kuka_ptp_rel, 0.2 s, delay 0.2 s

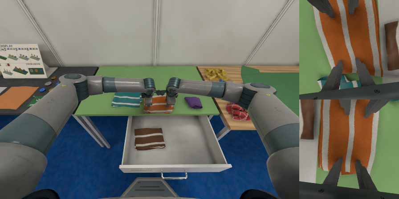R joints 73 30 -94 96 55 -73 -19, 677 -133 825, 32 1 -95, 95 1 32, 39. L joints 76 14 -100 88 58 -73 -8, 676 8 824, 33 1 -95, -95 -1 -33, 38. Torso joints 745. Base. Head 0 48. Camera 132 0 1469, 67 0 -74, 0 -100 0

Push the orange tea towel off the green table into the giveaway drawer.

R: PTP_REL {A1 -0.15, A2 0.14, A3 0.01, A4 0.57, A5 -0.21, A6 -0.24, A7 0.38}
R: GRIP(40.3)
L: PTP_REL {A1 -0.17, A2 0.04, A3 0.03, A4 0.37, A5 -0.20, A6 -0.21, A7 0.30}
L: GRIP(40.1)
